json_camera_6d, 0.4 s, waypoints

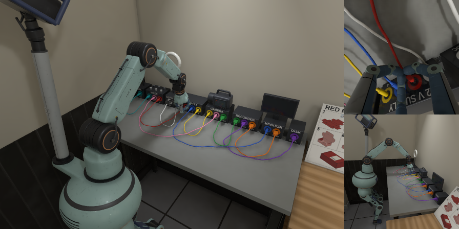R 69 -23 1414, 15 72 68, 11 -69 71, 0, tips 0 -3 131, 9 7 132, -7 3 131. Base. Camera 786, -4 -84 -54
{"arm": {"position": [0.069, -0.023, 1.414], "rotation": [-0.983, 0.029, 0.183, 0.112, -0.694, 0.711], "gripper": 0.000, "thumb": [0.000, -0.003, 0.131], "index": [0.009, 0.007, 0.132], "middle": [-0.007, 0.003, 0.131]}, "base": [0.000, 0.000, 0.000]}

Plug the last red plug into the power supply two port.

{"arm": {"position": [0.071, -0.025, 1.416], "rotation": [-0.983, 0.030, 0.183, 0.112, -0.695, 0.711], "gripper": 0.016, "thumb": [0.000, 0.015, 0.114], "index": [-0.016, -0.009, 0.106], "middle": [0.017, -0.010, 0.106]}, "base": [0.000, 0.000, 0.000]}
